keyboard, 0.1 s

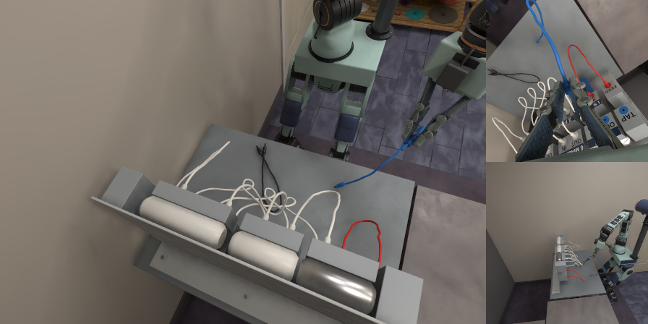R 277 527 325, -20 96 -21, 65 -3 -76, 12. Base. Camera 948, -12 87 47, 99 14 0

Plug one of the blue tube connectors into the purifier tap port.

> d2 r13 s17 k1 q5 j1 x12
